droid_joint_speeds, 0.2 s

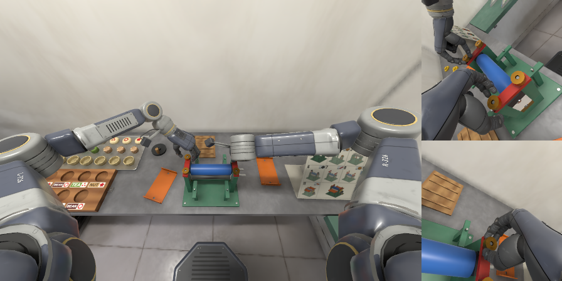R joints 30 93 -105 112 49 -82 104, 468 -100 1019, 0 0 -100, 97 -25 0, 17, tips 15 31 123, 24 62 125, 5 65 125, -11 43 56, -22 42 51. L joints 41 84 -95 81 120 -69 -71, 471 106 1019, 0 0 -100, 23 97 0, 41, tips 15 -19 124, 23 -75 125, 6 -75 125, -10 -41 65, -22 -39 59. Torso joints 665. Base. Head 0 48. Camera 114 1 1524, 67 0 -75, 0 -100 0

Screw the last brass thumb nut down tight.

[0.00, 0.00, 0.00, -0.01, 0.00, 0.01, -0.01, 0.99, 0.000, 0.000, 0.000, 0.000, 0.000, 0.000, 0.000, 0.000, 0.000, 0.000, 0.000, 0.000, 0.000, 0.000, 0.000, 0.16, 0.04, -0.07, 0.24, -0.12, 0.36, 0.51, 0.57, 0.000, 0.000, 0.000, 0.000, 0.000, 0.000, 0.000, 0.000, 0.000, 0.000, 0.005, 0.006, 0.005, 0.000, -0.001, -0.001, 0.000, 0.000, 0.00, 0.00, 0.00]
